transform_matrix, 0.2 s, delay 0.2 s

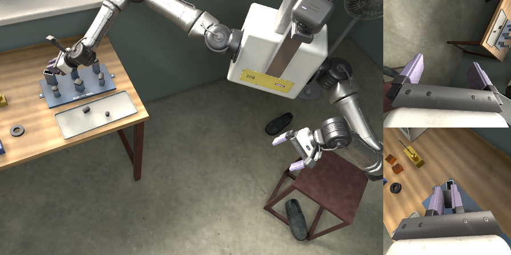R 215 -856 137, 10 -78 -62, -99 -13 0, 18. L 427 83 318, 17 -54 -83, -51 -77 39, 94. Camera 968 -264 1175, -53 2 -85, -22 96 16
right matrix: 0.082 -0.991 0.102 0.215 -0.611 -0.131 -0.781 -0.856 0.787 0.002 -0.617 0.137; gripper: 0.018
left matrix: 0.845 -0.507 0.169 0.427 -0.352 -0.767 -0.537 0.083 0.402 0.394 -0.827 0.318; gripper: 0.094

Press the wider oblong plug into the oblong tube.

right matrix: 0.062 -0.995 0.082 0.212 -0.613 -0.103 -0.783 -0.861 0.787 -0.001 -0.616 0.138; gripper: 0.000
left matrix: 0.845 -0.507 0.169 0.427 -0.352 -0.767 -0.536 0.083 0.402 0.394 -0.827 0.318
